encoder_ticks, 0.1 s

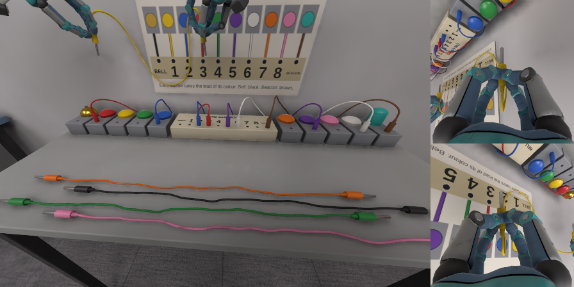R joints 97 25 -74 70 74 -64 -8, 621 26 287, 52 27 -81, 12 92 38, 4, tips 0 -4 120, 5 0 120, 0 14 121, -15 0 121. L joints 99 67 -100 72 126 -48 -77, 643 321 285, 44 -36 -82, 11 93 -35, 6, tips 0 4 121, 6 0 120, 0 -15 121, -14 0 121. Torso joints 429. Base. Head 0 35. Camera 165 0 278, 82 0 -57, 0 -100 0
3150,2334,1206,2843,2885,1319,1963,4,0,-4,120,5,0,120,0,14,121,-15,0,121,3178,2808,906,2872,3482,1501,1175,6,0,4,121,6,0,120,0,-15,121,-14,0,121,429,0,0,2048,2049,2446

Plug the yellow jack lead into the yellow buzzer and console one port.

3136,2271,1196,2786,2805,1382,2051,0,0,15,104,-25,0,92,-1,-15,98,16,0,97,3124,2809,937,2854,3511,1563,1168,0,0,-10,110,-16,0,105,1,8,106,7,-2,108,429,0,0,2048,2049,2445
